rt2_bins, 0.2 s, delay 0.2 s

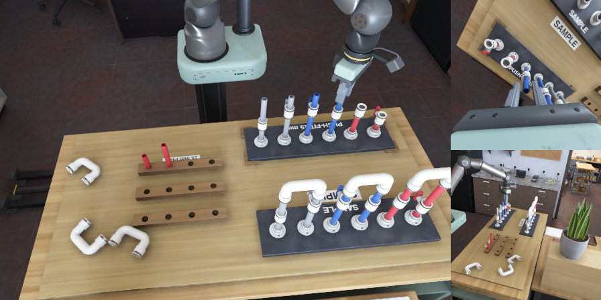R 473 347 196, 0 0 -100, 71 -70 0, 25. Base. Camera 1077 13 803, -60 2 -80, 8 100 -4

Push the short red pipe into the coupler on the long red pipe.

0 128 122 151 128 128 128 197 128 128 128
